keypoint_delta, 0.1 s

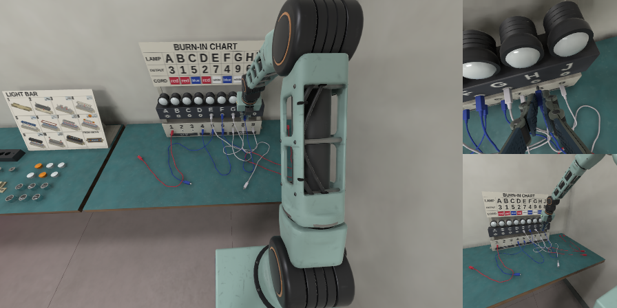R 67 538 696, -2 87 49, 100 0 5, 11. Camera 708, 0 77 64, 100 0 0

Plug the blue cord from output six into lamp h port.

R500499505505500502494500502
